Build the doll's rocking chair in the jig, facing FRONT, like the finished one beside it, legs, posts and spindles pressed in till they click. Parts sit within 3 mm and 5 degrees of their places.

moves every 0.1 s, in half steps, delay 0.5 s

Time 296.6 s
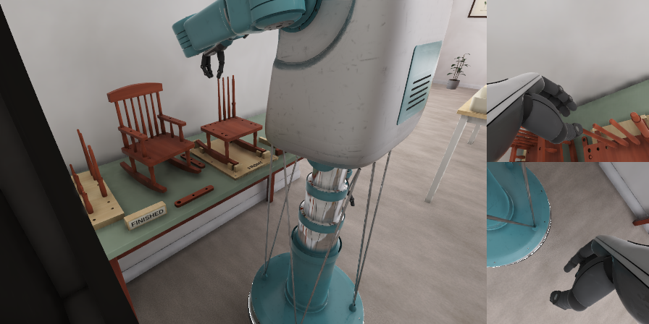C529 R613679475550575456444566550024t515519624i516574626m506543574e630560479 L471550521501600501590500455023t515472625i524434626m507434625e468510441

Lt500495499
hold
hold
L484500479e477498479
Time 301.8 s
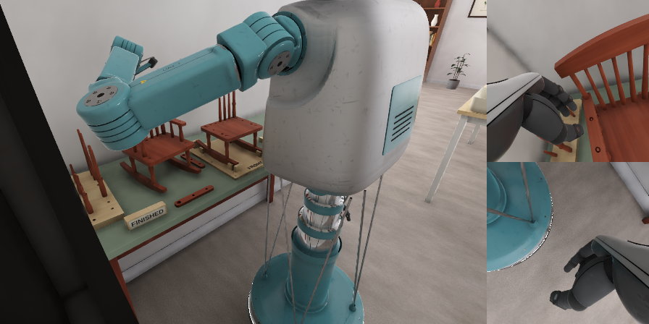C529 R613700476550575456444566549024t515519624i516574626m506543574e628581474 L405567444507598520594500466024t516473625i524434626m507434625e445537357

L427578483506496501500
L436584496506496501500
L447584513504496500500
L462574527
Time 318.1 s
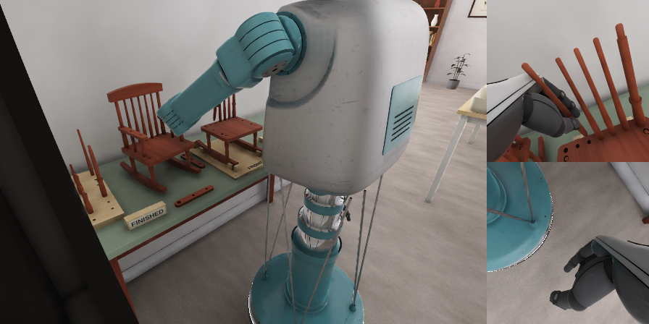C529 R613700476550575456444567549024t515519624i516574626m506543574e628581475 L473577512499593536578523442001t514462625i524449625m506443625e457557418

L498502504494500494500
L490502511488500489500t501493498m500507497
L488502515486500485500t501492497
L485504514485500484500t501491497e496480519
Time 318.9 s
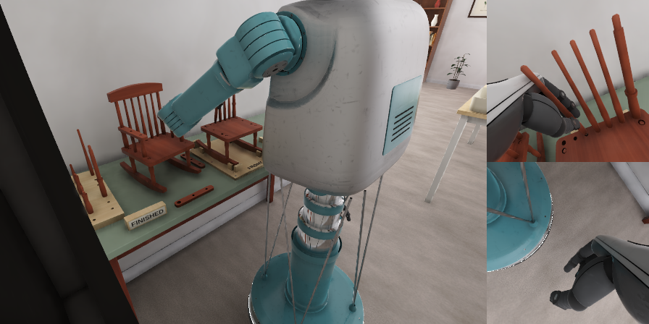C529 R613700475550575456444567549024t515519624i516574626m506543574e628581475 L473579512503595532579517441001t515462625i524449625m506443625e458557419

hold
L500506500
L500502500
L500498500
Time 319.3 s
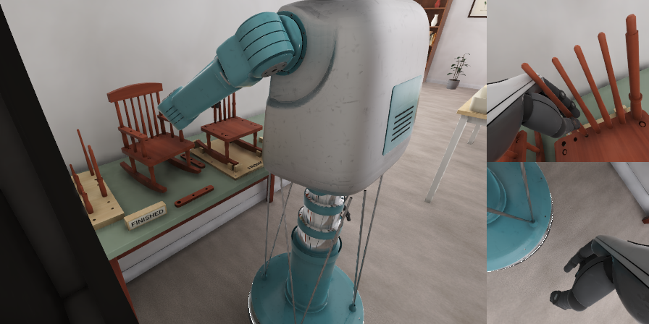C529 R613700475550575456444567549024t515519624i516574626m506543574e628581475 L471578514512597523580505440001t515462624i524449625m507443625e457554423

L500496500
L500494500
L500492500t500492497m499508496
L500494500
hold
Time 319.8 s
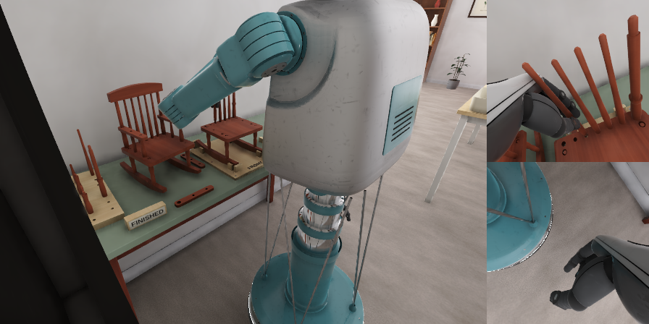C529 R613700475550575456444567549024t515519624i516574626m506543574e628581475 L471578514512597522580504440001t515462624i524449625m507443625e457553423

hold
hold
L494492487
L491486475
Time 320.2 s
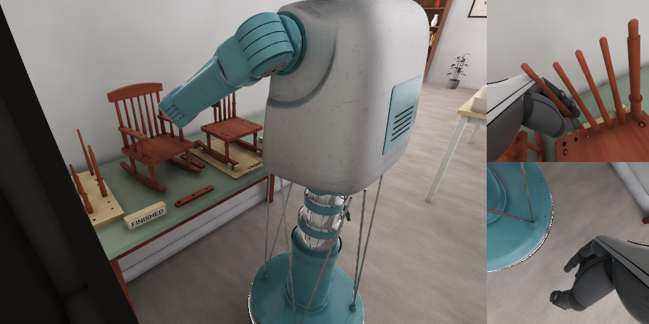C529 R613700476550575456444567549024t515519624i516574626m506543574e628581475 L471577514512597522580503440001t515462624i524449625m507443625e457553424

L493490478
hold
hold
hold
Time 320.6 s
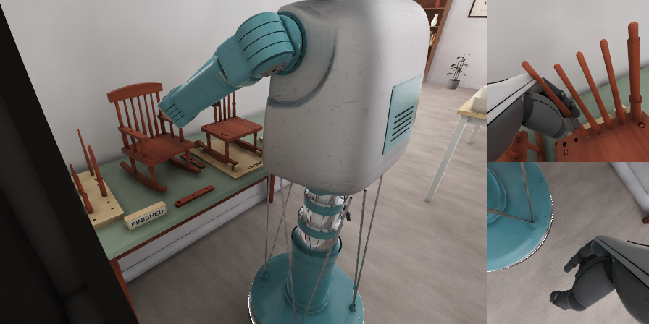C529 R613700476550575456444567549024t515519624i516574626m506543574e628581475 L471577514512597522580503440001t515462624i524449625m506444625e457553424

hold
hold
L500502500
L500504500
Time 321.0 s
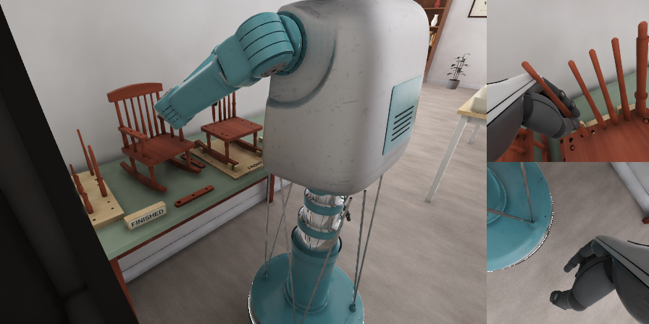C529 R613700476550575456444567549024t515519624i516574626m506543574e628581475 L470575510512597522580503440001t515462624i524449625m506444625e455553421

L500506500
L500506500
L500506500
hold
L499504498
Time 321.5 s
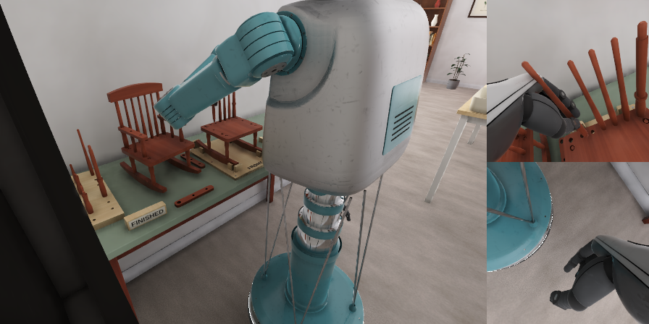C529 R613700476550575456444567549024t515519624i516574626m506543574e628581475 L470575510512597522580503440001t515462624i524449625m506444625e455553421

L499506498
L500506500
L500504500
L501504502
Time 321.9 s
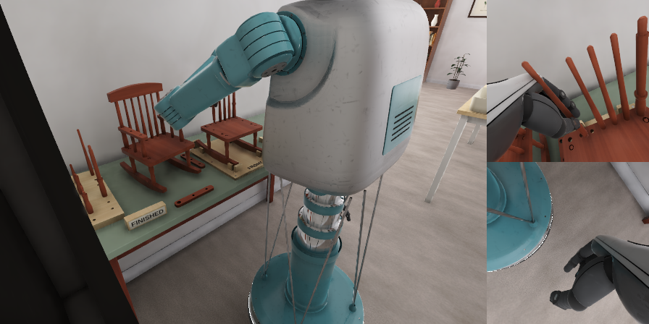C529 R613700476550575456444567549024t515519624i516574626m506543574e628581475 L470576510512597522580503440001t515462624i524449625m506444625e456553421

L500504500t499492498
L502506499
hold
L500506500
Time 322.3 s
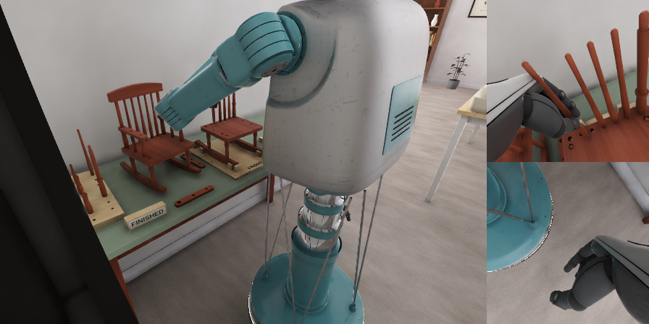C529 R613700476550575456444567549024t515519624i516574626m506543574e628581475 L470577510512597522580503440001t515462624i524449625m506444625e456554420

hold
L500500500
hold
hold
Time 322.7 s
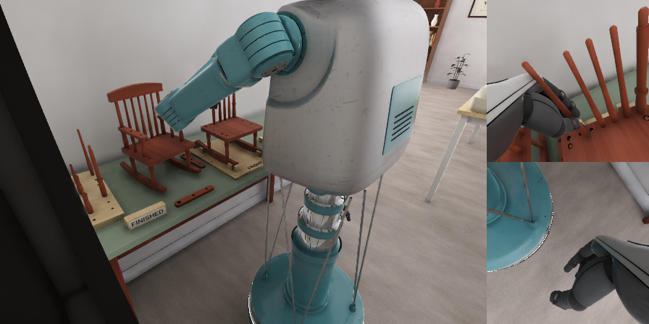C529 R613700476550575456444567549024t515519624i516574626m506543574e628581475 L470578510512597522580503440001t515462624i524449625m506443625e456554420

hold
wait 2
L502490506506498506500t499495498i500501500m500506497
L505480511513498513500
L508482516518500517500
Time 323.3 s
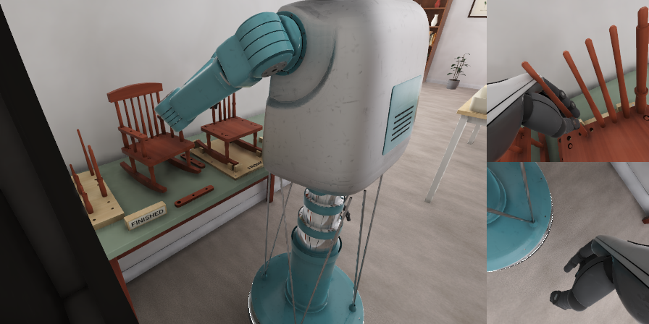C529 R613700476550575456444567549024t515519624i516574626m506543574e628581475 L470578510512597522580503440001t515462624i524449625m506443625e456554420

L506492517519500519500
L504498509
L502498503505500504500
hold
hold
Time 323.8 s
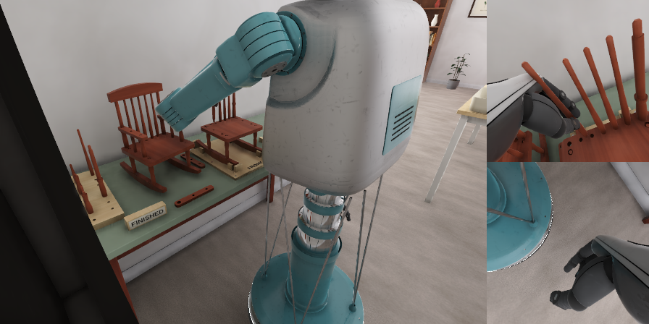C529 R613700476550575456444567549024t515519624i516574626m506543574e628581475 L470576512507596528580512441002t515463624i524449626m507444625e456554420

hold
L510512489501500502500
L520522483502500503500
L516520485
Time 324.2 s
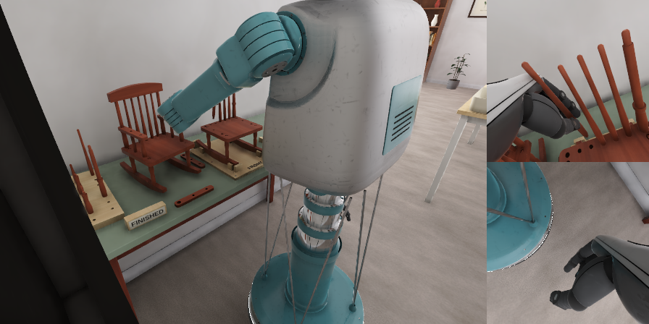C529 R613700476550575456444567549024t515519624i516574626m506543574e628581475 L471575514500594535579521442002t515463624i524449626m507444625e457556420

L507512496
L502508499
L503504498
L504504495
hold
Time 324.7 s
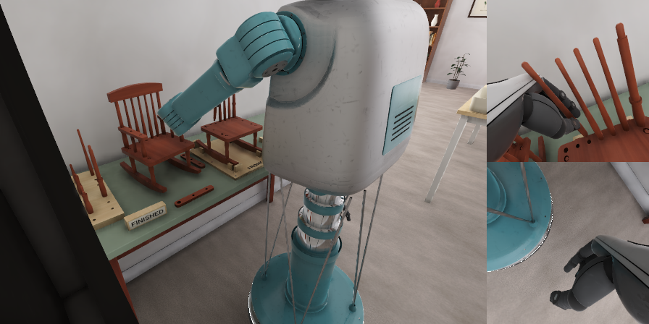C529 R613700476550575456444567549024t515519624i516574626m506543574e628581475 L473577512499593536579523442002t515463624i524449626m507444625e458557419

L496502505494500494500
L489500512488500489500t500492498
L486502516484500486500
L485504514484500486500e494480520
